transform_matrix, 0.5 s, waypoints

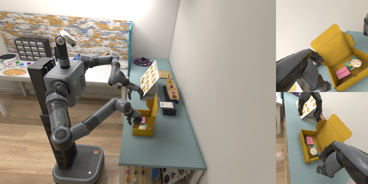R 535 -166 1035, -5 -2 -100, 75 66 -6, 21, tips 17 28 124, 25 65 125, 6 65 124, -14 66 121. L 537 70 1073, 16 0 -99, -99 -4 -16, 69, tips 16 -4 123, 27 -89 125, 6 -89 125, -16 -89 121. Base. Camera 562 -975 1838, -1 83 -56, 100 6 7
right matrix: -0.664 0.746 -0.053 0.535 0.748 0.664 -0.024 -0.166 0.017 -0.055 -0.998 1.035; gripper: 0.021; thumb: 0.017 0.028 0.124; index: 0.025 0.065 0.125; middle: 0.006 0.065 0.124; ring: -0.014 0.066 0.121
left matrix: 0.038 -0.986 0.165 0.537 -0.999 -0.039 -0.002 0.070 0.009 -0.164 -0.986 1.073; gripper: 0.069; thumb: 0.016 -0.004 0.123; index: 0.027 -0.089 0.125; middle: 0.006 -0.089 0.125; ring: -0.016 -0.089 0.121
base: 0.000 0.000 0.000

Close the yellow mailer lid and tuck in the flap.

right matrix: -0.785 0.612 0.095 0.551 0.615 0.752 0.239 -0.165 0.074 0.246 -0.966 1.012; gripper: 0.020; index: 0.026 0.065 0.125; ring: -0.015 0.066 0.121
left matrix: 0.022 -0.987 0.162 0.622 -1.000 -0.023 -0.005 0.047 0.009 -0.162 -0.987 1.145; gripper: 0.032; thumb: 0.017 -0.030 0.121; index: 0.025 -0.069 0.124; middle: 0.006 -0.076 0.124; ring: -0.015 -0.075 0.121
base: 0.000 0.000 -0.001
